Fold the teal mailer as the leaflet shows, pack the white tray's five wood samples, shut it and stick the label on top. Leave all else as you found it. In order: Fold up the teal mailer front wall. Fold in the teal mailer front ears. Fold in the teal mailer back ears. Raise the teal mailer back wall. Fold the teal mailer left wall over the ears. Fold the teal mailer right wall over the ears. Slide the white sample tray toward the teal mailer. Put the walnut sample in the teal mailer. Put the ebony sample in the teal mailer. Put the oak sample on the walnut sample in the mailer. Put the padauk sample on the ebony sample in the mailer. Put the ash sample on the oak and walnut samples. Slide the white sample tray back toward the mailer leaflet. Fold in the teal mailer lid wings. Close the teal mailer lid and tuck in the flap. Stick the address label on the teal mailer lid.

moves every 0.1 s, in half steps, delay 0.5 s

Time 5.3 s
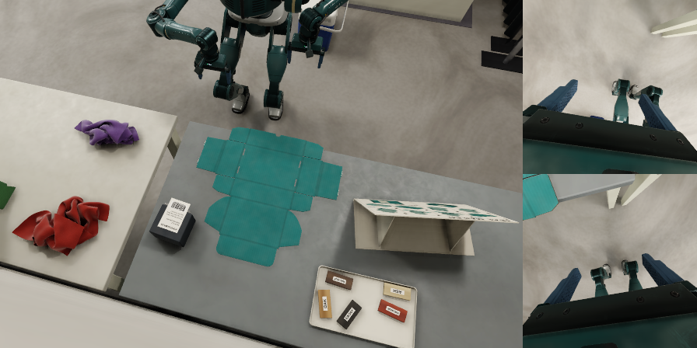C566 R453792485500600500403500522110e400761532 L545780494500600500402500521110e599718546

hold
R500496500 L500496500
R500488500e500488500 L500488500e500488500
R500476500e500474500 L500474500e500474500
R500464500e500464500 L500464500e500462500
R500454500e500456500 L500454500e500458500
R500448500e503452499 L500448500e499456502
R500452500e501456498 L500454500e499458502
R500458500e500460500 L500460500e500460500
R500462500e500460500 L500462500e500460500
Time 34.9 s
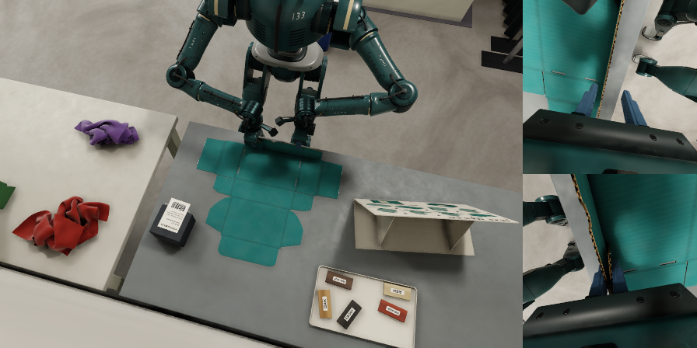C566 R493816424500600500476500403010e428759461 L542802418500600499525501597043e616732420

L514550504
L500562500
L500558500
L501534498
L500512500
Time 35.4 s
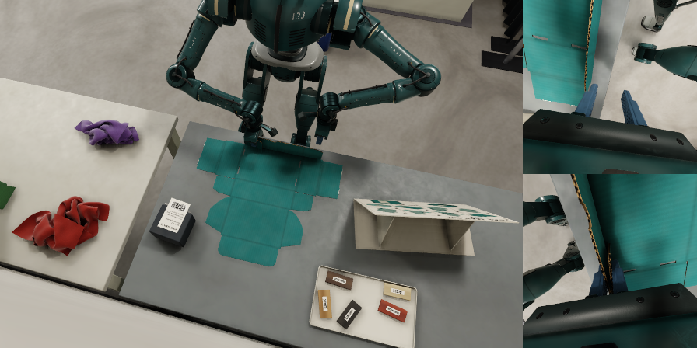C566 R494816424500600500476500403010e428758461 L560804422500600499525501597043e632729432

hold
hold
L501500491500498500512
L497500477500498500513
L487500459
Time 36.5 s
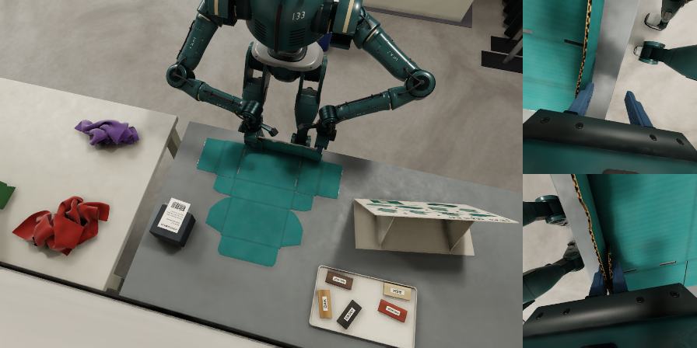C566 R493816424500600500476500403011e428758461 L558816416500600500524500597056e627734428

L444500503499500502478
L451500512
L457500521500500500462
L468500522
L478500521500502500465
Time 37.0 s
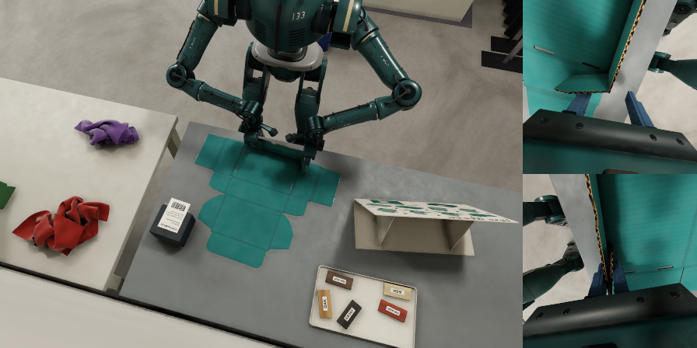C566 R493816424500600500476500403012e428758461 L544816408500600500524500597059e613736419

R500500500501500498496 L489500519
R500500500501500498509 L495500516
R500500500500500500500 L499500509
L500500504500500500497
L499500502
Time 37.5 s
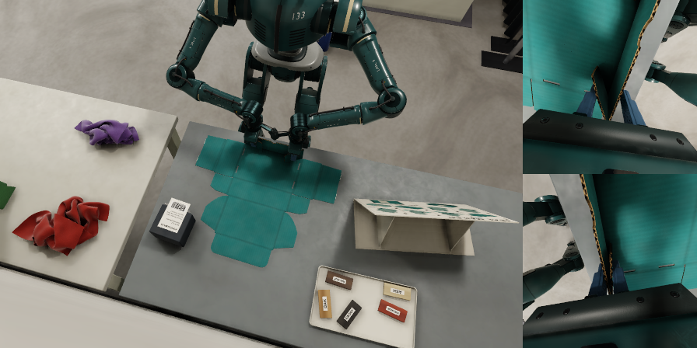C566 R493816424500600500476500403010e428758461 L532815412500600500524500597031e605739416

hold
hold
hold
hold
R501500498500500500535 L500500500502500501535
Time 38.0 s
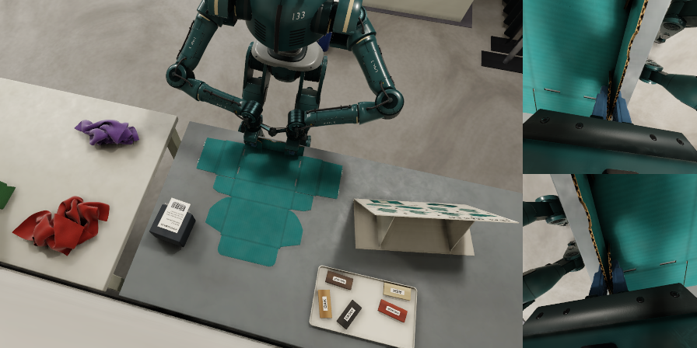C566 R493816424500600500476500403010e428758461 L531815415500600499524501597010e604740416

R499498495 L499498497
R494496491500500500540 L502494492500500500540
R487490487500500500540 L506490483500500500540
R483480485500500500540 L507482476500500500540
R483464485500500500540 L506464478500500500540e509472496
R486448489500500500540 L508448484500500500540
R486432496500500500540 L510430492500500500540
R488426500500500500540 L509426496500500500540
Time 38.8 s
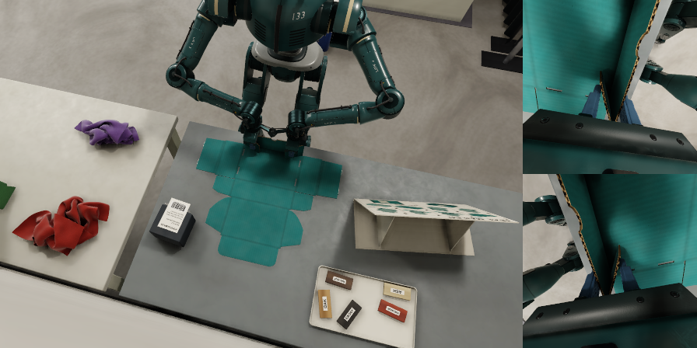C566 R492815422500600500476500403040e428758461 L532814413500600500524500597040e605739416

R495452501500500500534 L505454499500502500534
L503484499
R500500500502500501500
hold
hold
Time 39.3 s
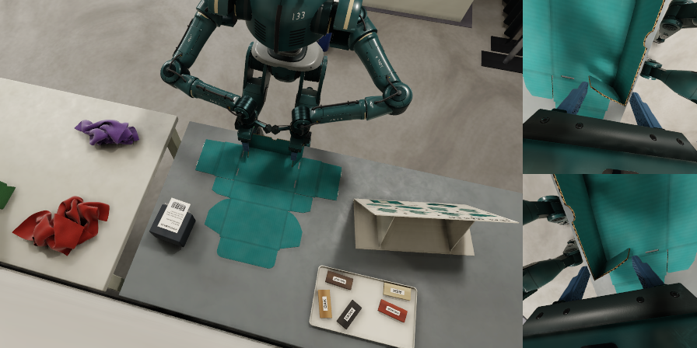C566 R488799420500600500476500403085e424751459 L534799409499600500524500597085e609731416

hold
R471496489500532500460 L522496476500468500460
R438492479500564500460 L545490450500436500460
R414488468500574500460 L562488433500424500460
R400486460500576500460 L571488419502424501460
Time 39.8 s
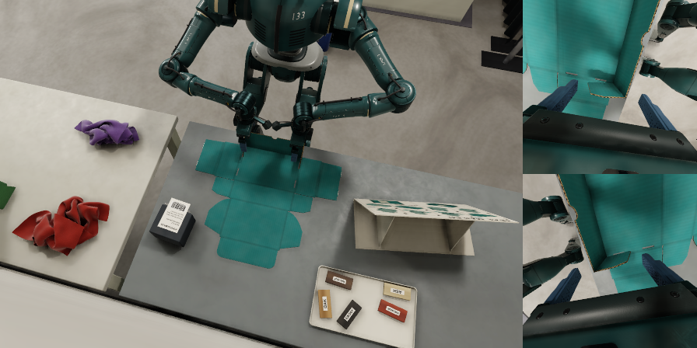C566 R488797420500600501476501403110e424750458 L535797409500600500525500597110e609730416

R400492446500576500460 L566492407502424501460e527486514
R411500431500574500460e489486503 L551498398501426498460
R426510415500576500460 L529508387501424498460
R440522402500576500460 L510520384500424500460
R455544409502574501460 L498542396500426500460
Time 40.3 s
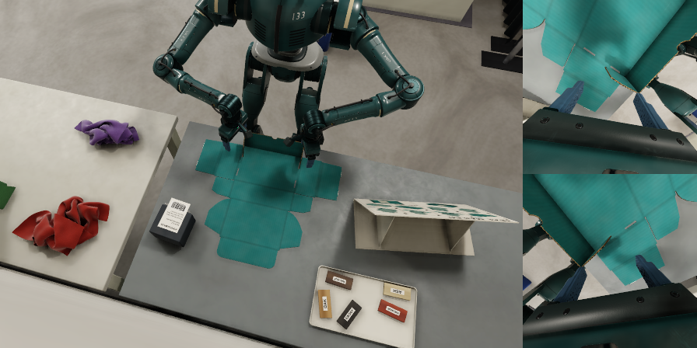C566 R470795414500600500430500428080e416749465 L547795395499600500472500596081e618729420

R466560421499572502460 L494560410498428499460
R481568451499556502465 L493570442498444499464
R493562477499536502500 L495564474498464499500
R498538492497518501500 L497540493498482499500
R501512498 L498514499
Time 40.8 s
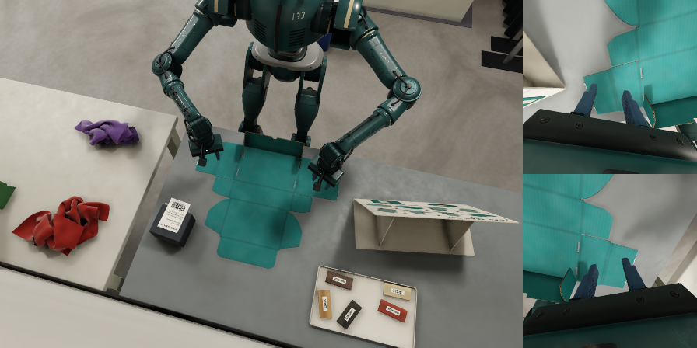C566 R451800391501600501400501492035e421748460 L554799366499600501416499554036e609730416

R500502500
hold
hold
hold
R502536504 L498536511
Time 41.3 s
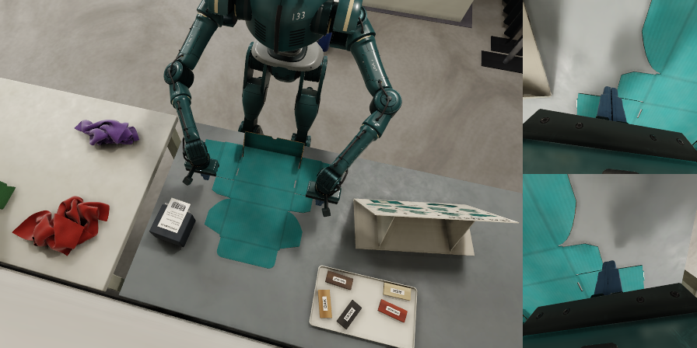C566 R448812384501600500403500523000e428752456 L553812358500600500403500526000e600737414

R506568506 L496568518500498500500
R504560505 L496562514
R500530500 L498532503
R500518500 L500518500
R502518501 L500516500e496500500
R500512500 L500510500
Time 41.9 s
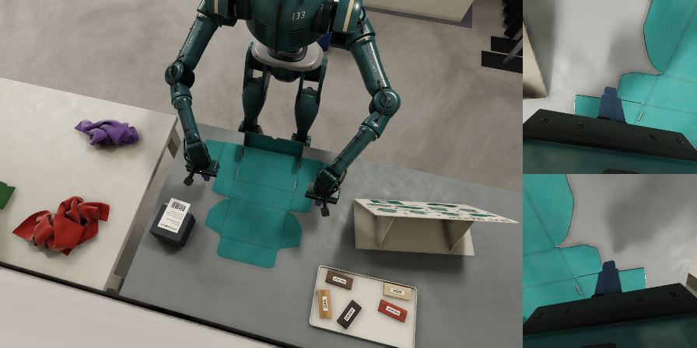C566 R449820385501600501403500523000e430755457 L553819360500600500403500525000e600740414

hold
hold
R513508498 L490506501
R524506496 L484504504
R525504494 L481504505
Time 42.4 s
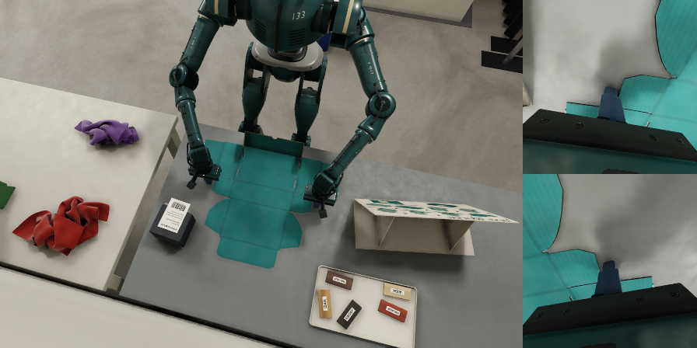C566 R449824385500600500403500523000e432756457 L553824361500600500403500525000e598742414

hold
R507496500e497492498
R507484500
R511466497
R518454494
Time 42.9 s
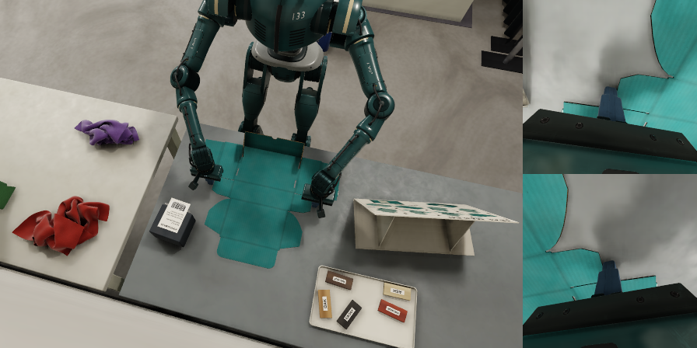C566 R451824385500600501403500523000e434756456 L551824361501600500403501525000e597742414

R527448491
R537452490499500497500
R547458489498500492500
R558468486496500484500
R563480485493500473500
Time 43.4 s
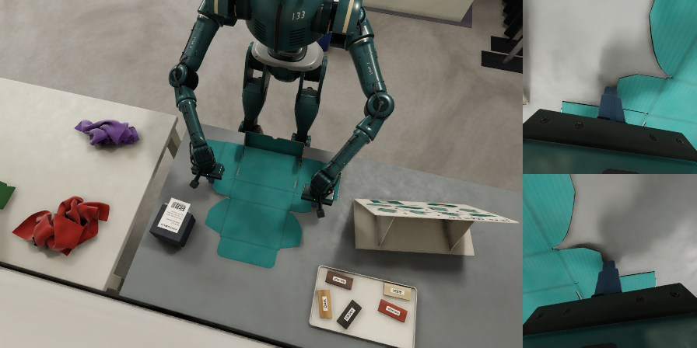C566 R452818385499600501403499523000e432754456 L551824361501600500403501525000e597742414

R560492485494500468500
R558502486494500468500
R558514486491500469500
R549528488492500474500
R541540490495500481500
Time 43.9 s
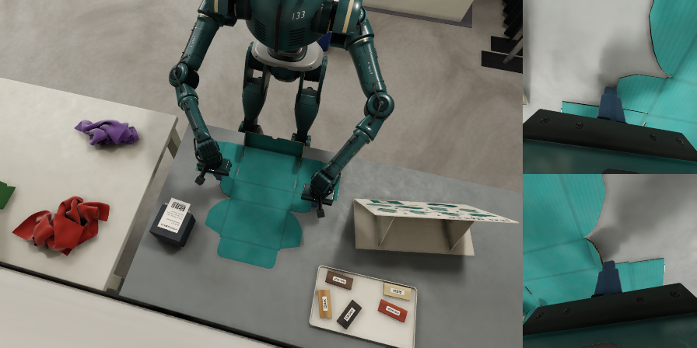C566 R464808382510599498403511523000e434752453 L551824361501600500403501525000e597742414

R533546492497500489500
R525546494
R515540498
R505532499
R500524500 L491504504
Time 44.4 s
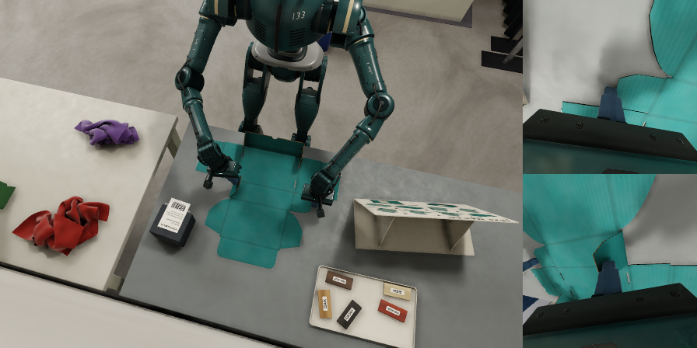C566 R479813378535593492409536522000e439758455 L551824361501600500403501525000e597742414

R498518499 L488502504
L488502504501500503500
hold
L489494503
L489486503
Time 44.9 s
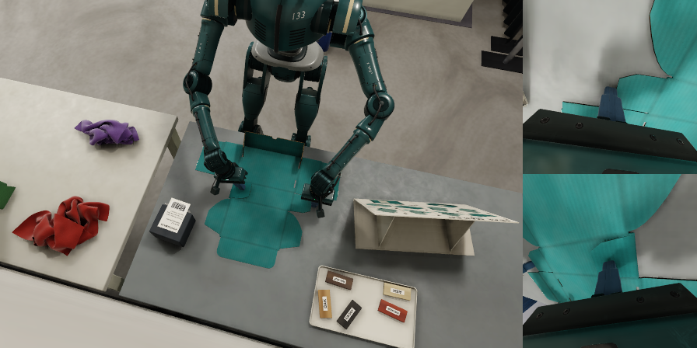C566 R482822377537593491410538522000e444760454 L551824361501600500403501525000e597742414

L489486503
hold
L490500501
hold
L490496501
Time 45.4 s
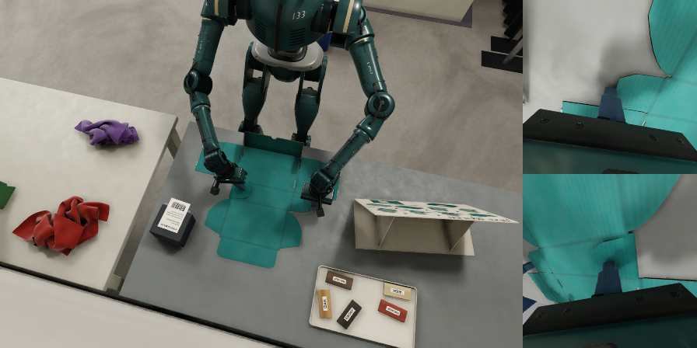C566 R482822377537593491410538521000e444760454 L550823361501600499403501525000e597742414

L485478502
L479460504
L468452506
L460454508
L449460511504502509500
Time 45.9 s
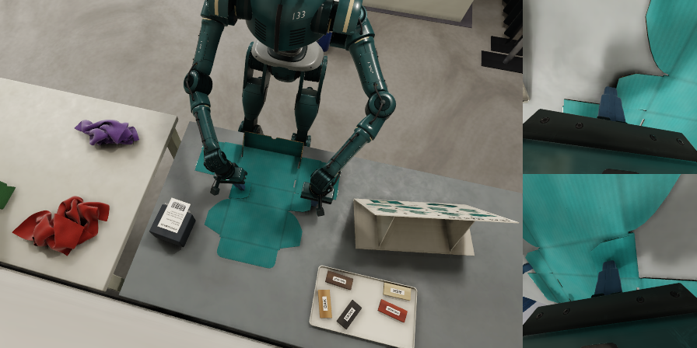C566 R482822377537593491410538521000e444760454 L550822361501600499403501525000e598741414

L442472514506502518500
L437484515507502527500
L441492513507500530500
R499516502 L443502512509500531500e500516504
L443514512509500531500e495520504
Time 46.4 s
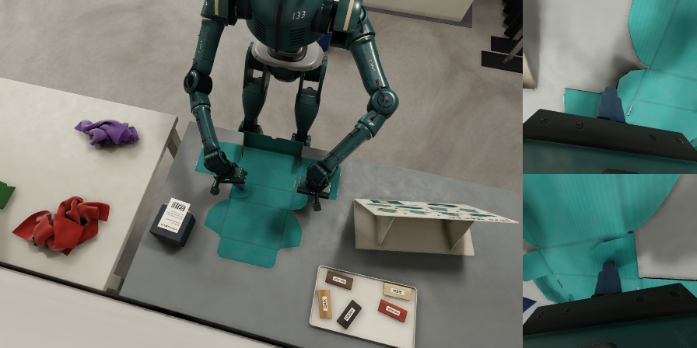C566 R482822377536593491410538521000e444760454 L544810363499600500403499525000e598736413

L450530509505500526500
L458542507505500519500
L465548507503500511500
L474548505
L485540502
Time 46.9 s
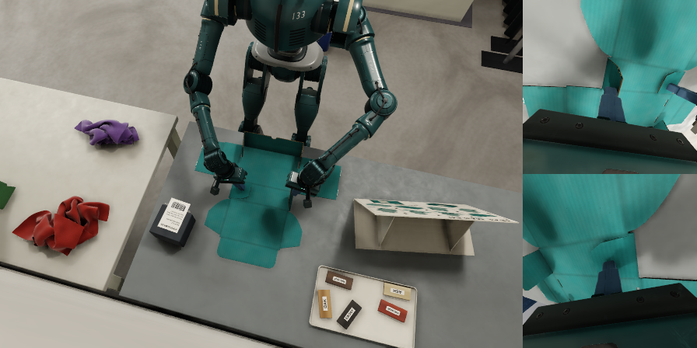C566 R482822377537593491410538522000e444760454 L528809367473596507407472524000e597740414

L496534500
L499524497
L502516497
hold
hold
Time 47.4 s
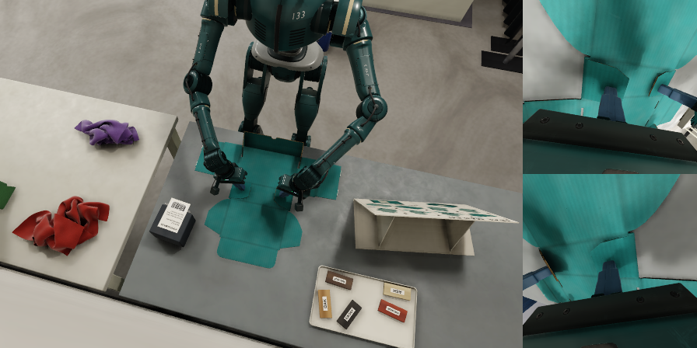C566 R482822377537593491410538522000e444761454 L519820369463593509410462523000e591748415

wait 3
R499512502 L502508497
R499488502502500504500e490488494 L504486498500500496500
R496460502504500509500 L508458498499500490500
R478436505504500516500 L522436495496500484500
R458432512507500523500 L543432491493500477500
R436444513507500527500 L560444485493500473500e522448490
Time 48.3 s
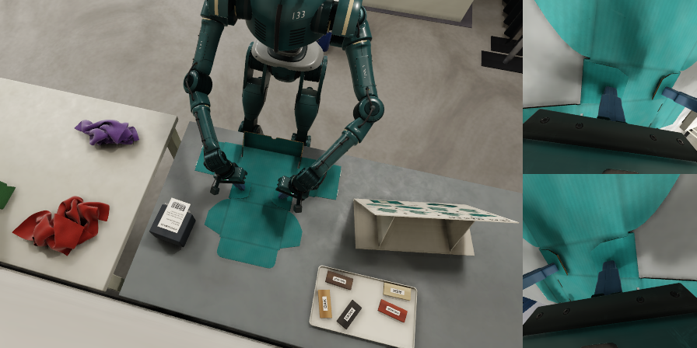C566 R482822377537593491410538521000e444761454 L519822369463592509411462524000e591749415

R431460514507498527500 L569462483494500471500e517452492
R455480512506500518500 L547482489495500481500e511476497
R484494504
hold
hold
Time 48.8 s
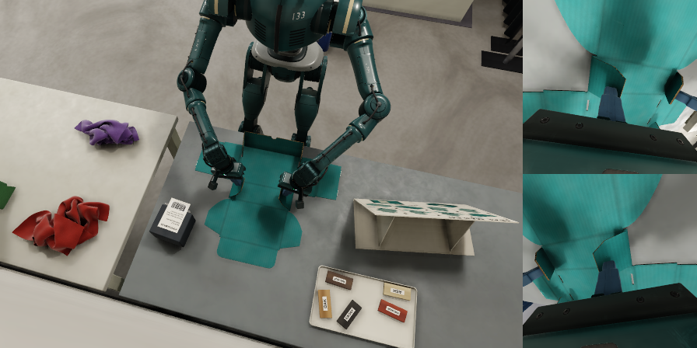C566 R476809379523597495405523523000e437753452 L526809367477597505406476524000e596738413

hold
L500500500
R503498502499492502500
R509486508498464503500 L499498497499500497500
R516472517497438505500 L499494495
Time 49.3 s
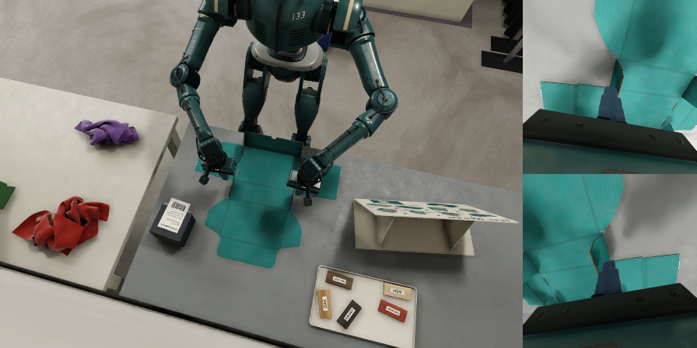C566 R467805381512599498404512523000e435751452 L534805365488599503404488525000e597735412

R527464526497428505500 L497492493498500496500
R540466531497428505540 L497494493498500496500
R550472537497428505540 L495494492498500496500
R557482542497426505540 L495492492498500496533
R561492542497426505540e510492492 L495492492498500496500
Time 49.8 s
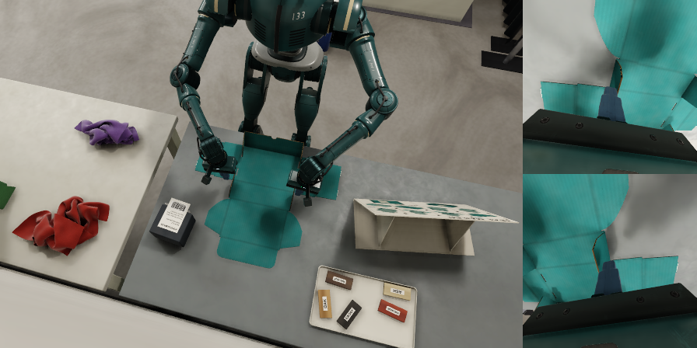C566 R469803382511599499401511505000e434749452 L534805365489599502404489525000e596735412

R564498541497428505540 L495492492498500496500
R564498541497428505540 L494492494498500496500
R561504542497430505540 L494492494498500496500
R559516538498442503534 L494494494498500496500
R553532532498456503500 L491494495498500496500
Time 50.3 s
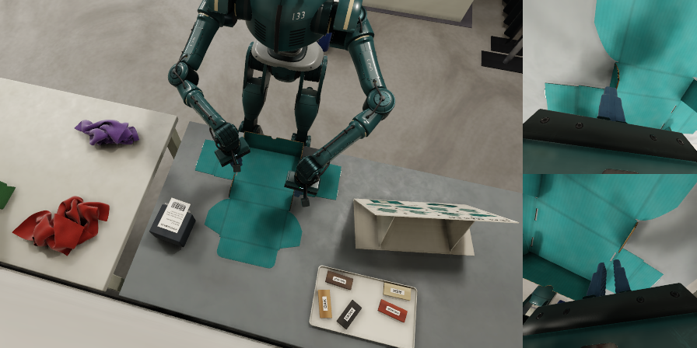C566 R481795391506600501420505440024e435747451 L533802363493600500403493525006e593733411

R535546519499476502500 L492496498498500496500
R519552511 L492498498498500496500
R509546505 L493498500
R504536500 L493498500499500497500
R503520499
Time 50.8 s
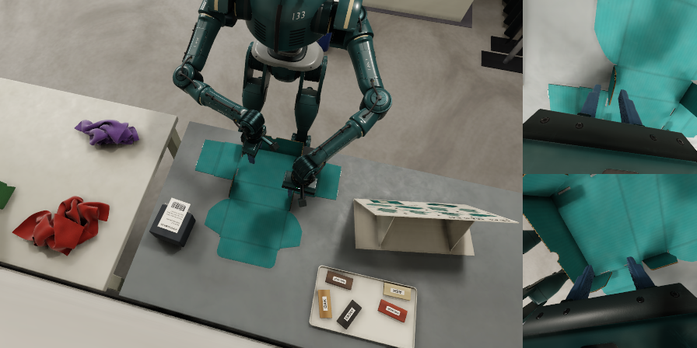C566 R498797402501600500470501404069e440748449 L531800361496600498403497525033e590732410

hold
hold
R498506499 L502506501
R497544498500498500500 L503532499500498500500
R496578495500496500500 L505562499500496500500
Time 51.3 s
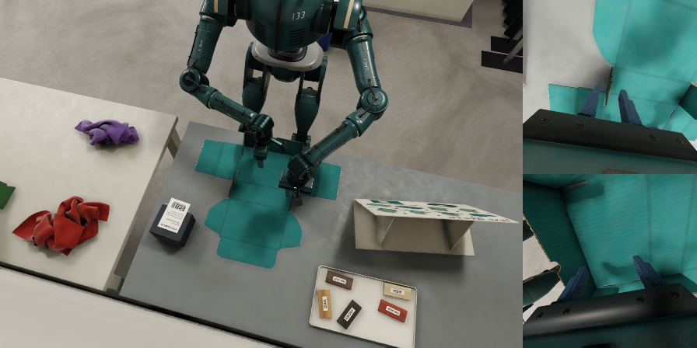C566 R503809404500600500477500403080e443753450 L529800361499600497403500525033e588732410

R497570498500496500500 L504574498
R500542500 L502566497
R500526500 L498538499
R500524500
R500522500 L500502500
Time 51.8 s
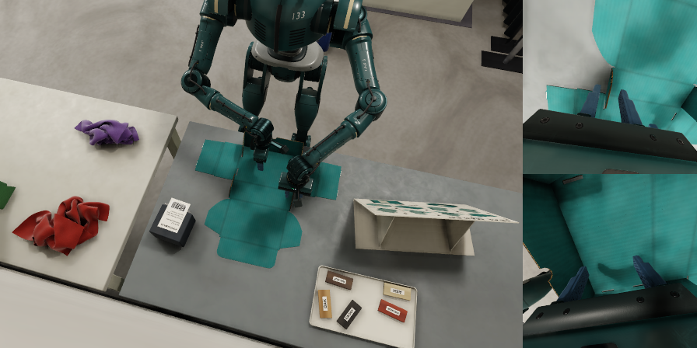C566 R502818404500600500478500402080e445756451 L530806361499600497403500524033e587735410

L501504498500498500467
hold
hold
L499500497
hold
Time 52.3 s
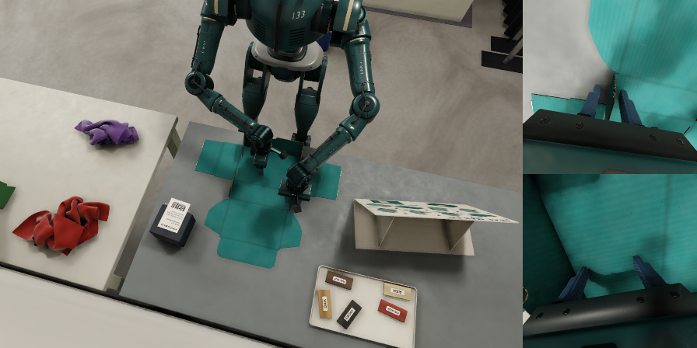C566 R502823404500600500479500402080e446759452 L530815361499600496403500524033e584740411

hold
L505502496500500500500
hold
hold
L504492505494500499506
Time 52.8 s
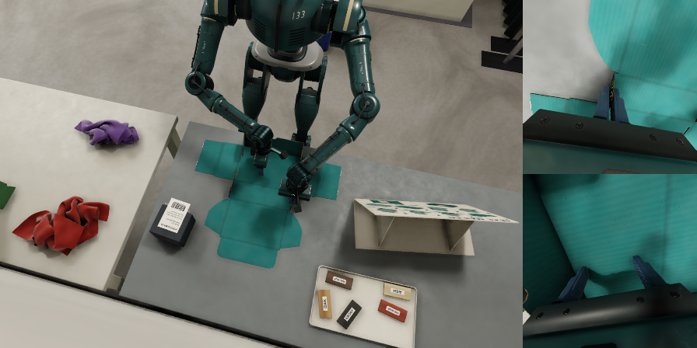C566 R502823404500600500479500402080e446759452 L529815361499600496403500523003e584740411

L508484514488500500500e541484502
L509478524486500503500e552480504
L509476531486500503500e552482506
R496524500e500502500 L508478537486502503500e551482508
L505482541486502503500
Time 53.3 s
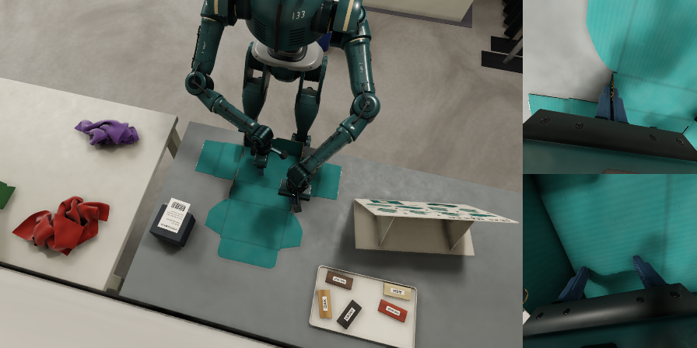C566 R502823404500600500480500402080e446759452 L530815361498600494403500523002e586740411

L506488544488502504500
L507494546488504504500
L506502548488504504500
L506510548486502503506
L506518548489502503500
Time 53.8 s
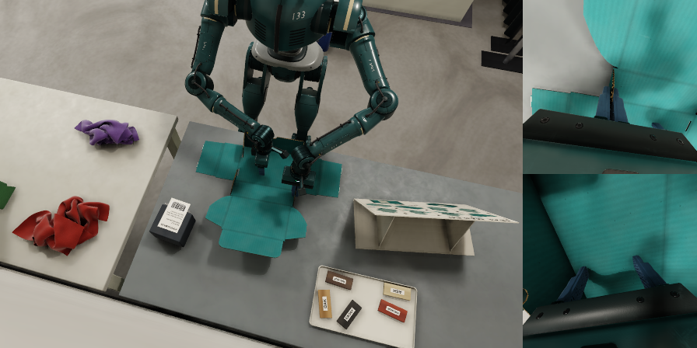C566 R503823404500600500481500402080e446758451 L533811368495597476402501522003e600736413

L505524545489502503500
L505528541492504502500
L504532535496504502500
L503534530502502501500
L503534525
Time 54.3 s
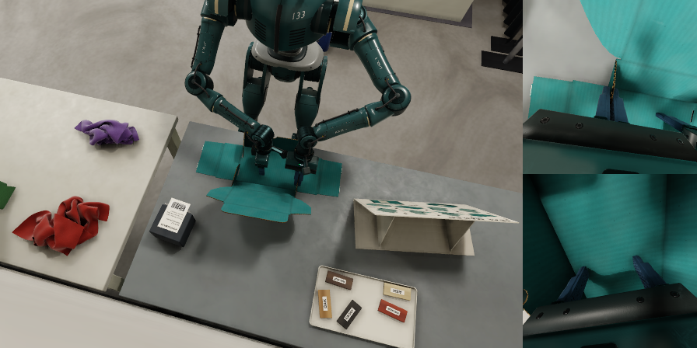C566 R503823404500600500481500402080e446758452 L535810378491591459402500522003e610737417

L500526519
L499518509
L497514505504502500500
hold
L498512503
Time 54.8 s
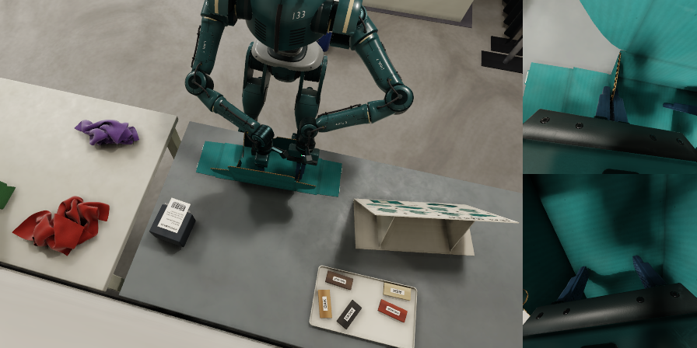C566 R503823404500600500481500402080e446758452 L536814385489587452403500522003e613741420

hold
L499516506e497498498
L500522507
L500524507
L499524506
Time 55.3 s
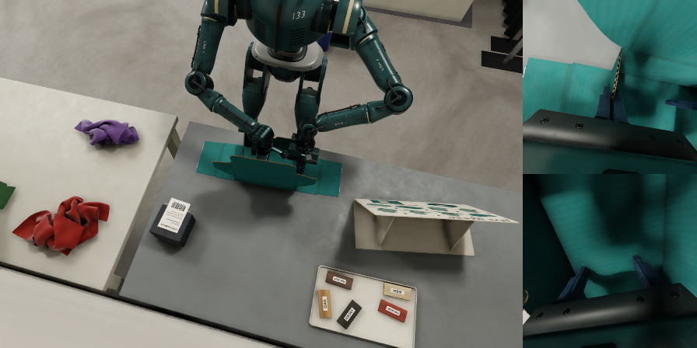C566 R503823404500600500481500402080e446758452 L536815386489587452403500522003e613742420

L498520503506502501506
hold
L497514501
hold
hold
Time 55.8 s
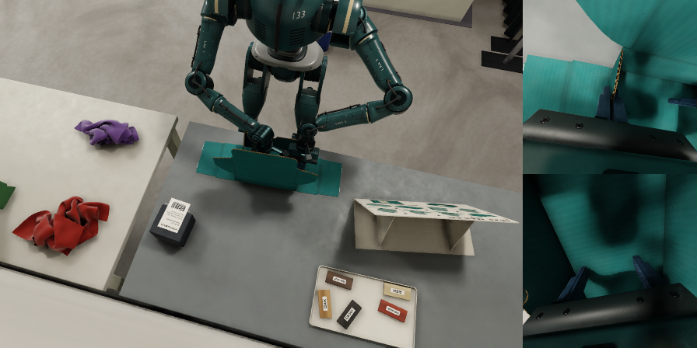C566 R503823404500600500481500402080e446758452 L537817387489587452403501523003e613742420

hold
R489506498502506501460
R487486499500510500500
R488460500497534498500
R492438502492558498500
R492430502492570498500
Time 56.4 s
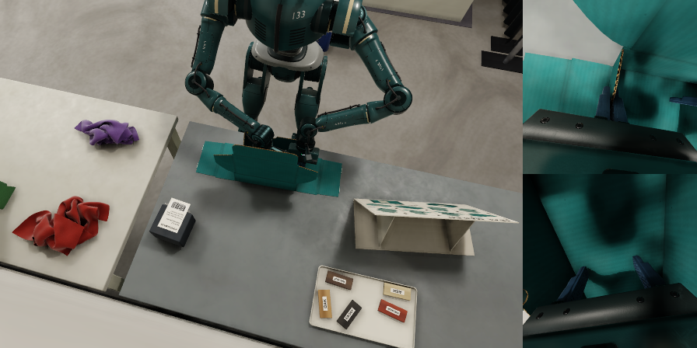C566 R503823404500600500481500402080e446758452 L537818387489587452403500523003e613742421

R491428504492572498500 L500510500503500499500
R484428504492574498500
R474434505490574496500
R457452509489572495500
R441470513484570495500
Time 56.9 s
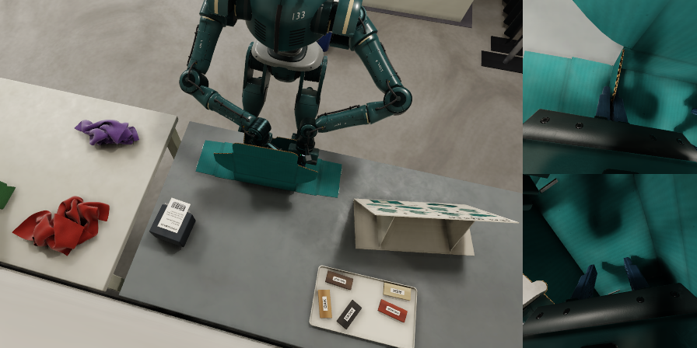C566 R500811405501600495446496416041e440756453 L536818387489588453403500523003e613742421

R436488513475566492500e439514547
R442498511464562490500
R450502509458560488500
R463502508460554489500
R479502504475534494500
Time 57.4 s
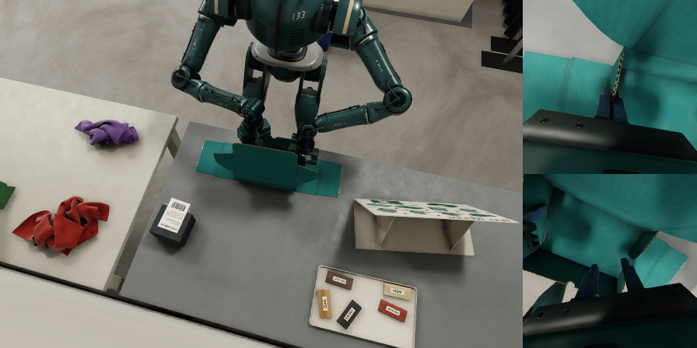C566 R490796407498599483405493470040e431756457 L536818387489588453403500523003e613742420

R496502500492512498500
hold
hold
hold
R498500499
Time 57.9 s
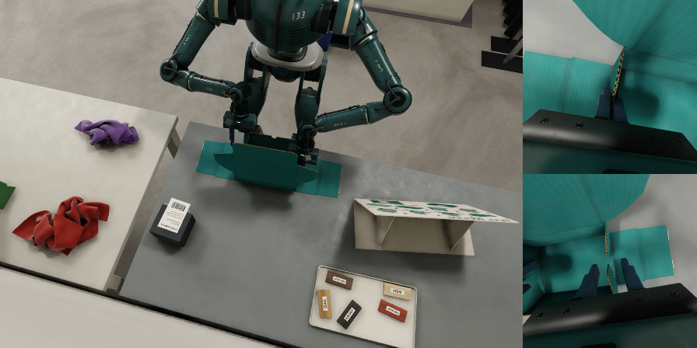C566 R479795410491589455402500520040e420763471 L536818387489588453403500523003e613742420

R501524498500500500503
R503566495
R503594495500498500500
R501594494500498500496e506524520
R500578493
R498556492
R497536486
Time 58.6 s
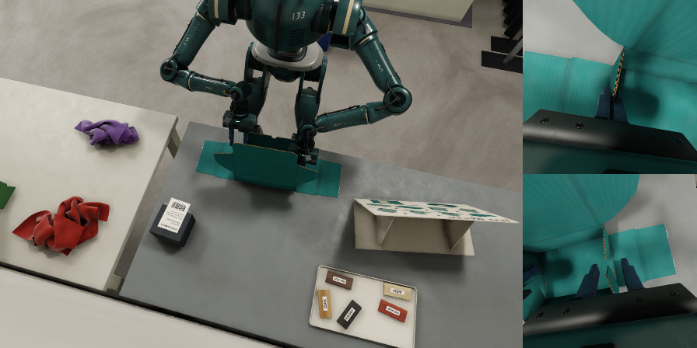C566 R479799409491588454402500521043e421765472 L536818387489588453403500523003e613742420

R494520475
R492520471502500501492
R487520471
R487518478499500502495
R487516487
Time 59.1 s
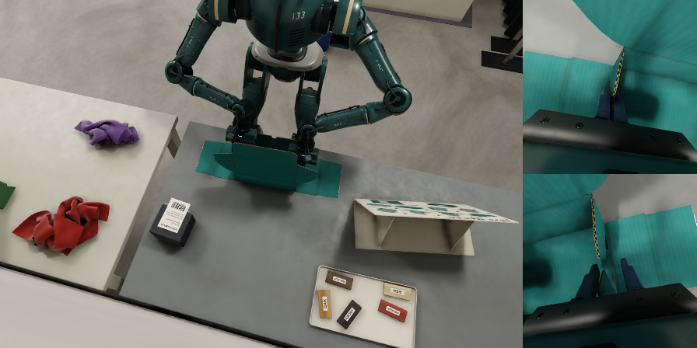C566 R479819407491588454402500520039e423770476 L536818387489588453403500523003e613742420

R490516494499500502474
hold
R495514497
hold
hold
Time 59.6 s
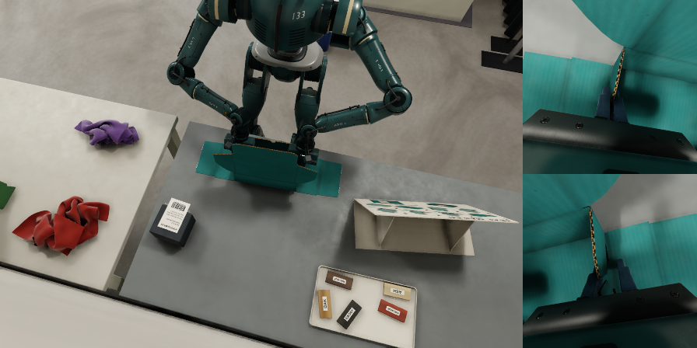C566 R477821401491589455402500520026e425769474 L536818387489588454403500523003e612742420

hold
hold
R495516497
R495518497
hold
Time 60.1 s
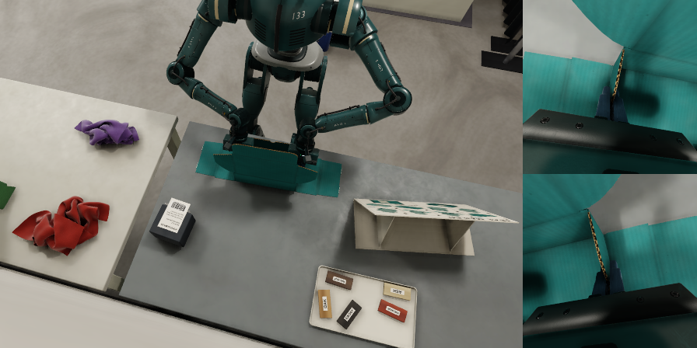C566 R477822401491589455402500519003e424769474 L536818387489588454403500523003e612742420

hold
L499510502502500501527
hold
hold
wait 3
L504486509
